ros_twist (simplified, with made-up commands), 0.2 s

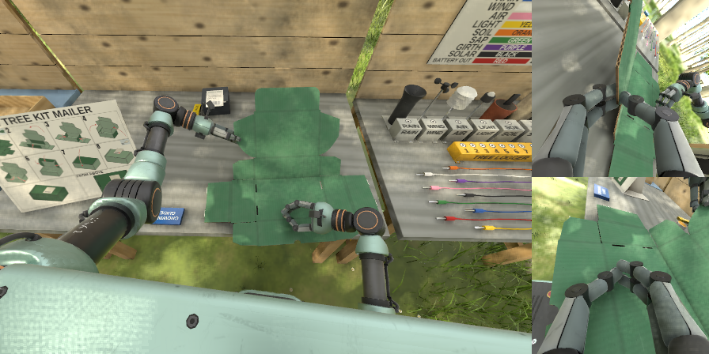R 401 -25 45, 23 85 -47, 93 -4 38, 0, tips 0 -6 144, 12 3 146, -12 3 146. L 623 172 128, 6 -89 -45, -71 -36 61, 0, tips 0 6 142, 12 -8 145, -12 -9 145. Base. Head 7 56. Camera 123 11 660, 55 6 -83, 12 -99 0

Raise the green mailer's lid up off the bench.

right_twist: {linear: {x: 0.001, y: -0.004, z: -0.001}, angular: {x: 0.00, y: 0.00, z: 0.00}}
right_gripper: {position: 0.000}
right_thumb: {thumb_x: 0.000, thumb_y: 0.000, thumb_z: 0.000}
right_index: {index_x: 0.000, index_y: 0.000, index_z: 0.000}
right_middle: {middle_x: 0.000, middle_y: 0.000, middle_z: 0.000}
left_twist: {linear: {x: 0.002, y: -0.004, z: 0.000}, angular: {x: 0.00, y: 0.00, z: 0.00}}
left_gripper: {position: 0.000}
left_thumb: {thumb_x: 0.000, thumb_y: 0.000, thumb_z: 0.000}
left_index: {index_x: 0.000, index_y: 0.000, index_z: 0.000}
left_middle: {middle_x: 0.000, middle_y: 0.000, middle_z: 0.000}
cmd_vel: {linear: {x: 0.000, y: 0.000}, angular: {z: 0.00}}
head: {pan: 0.00, tilt: 0.00}
